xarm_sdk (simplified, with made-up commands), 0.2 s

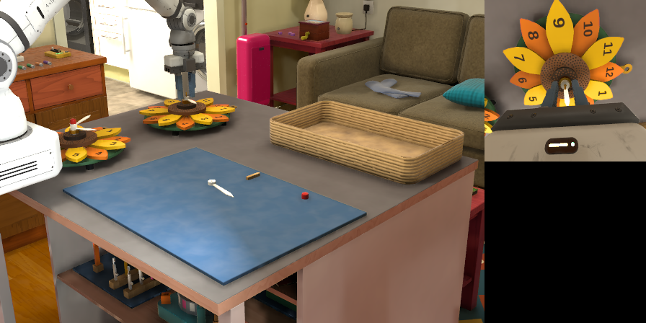R 714 93 92, 0 0 -100, 96 -28 0, 28. Base. Camera -577 -1378 625, 67 65 -36, 69 -73 -2
arm.set_servo_cartesian([713.6, 92.6, 91.5, 179.8, 0.1, 73.8])
arm.set_gripper_position(214)
base.move(0.0, 0.0, 0.0)

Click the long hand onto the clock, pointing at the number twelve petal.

arm.set_servo_cartesian([712.9, 92.1, 100.5, 179.7, 0.1, 73.9])
